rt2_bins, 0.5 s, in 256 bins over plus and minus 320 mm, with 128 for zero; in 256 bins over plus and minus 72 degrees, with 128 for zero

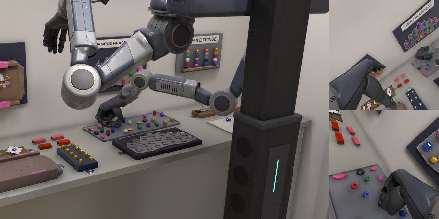R 493 177 820, 4 3 -100, 80 59 5, 6, tips 17 31 106, 18 61 107, 6 44 72, -10 40 64, -21 39 57. L 355 402 1148, 0 0 -100, -100 0 0, 96, tips 15 12 123, 21 -106 124, 4 -106 125, -13 -107 122, -28 -104 102. Base. Camera -941 947 1434, 77 -55 -31, -57 -82 6

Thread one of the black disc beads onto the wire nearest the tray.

0 125 100 152 128 128 127 244 128 128 128 128 128 128 128 128 127 128 128 127 128 128 127 128 128 128 128 128 128 0 128 128 128 128 128 128 128 128 128 128 128 128 128 128 128 128 128 128
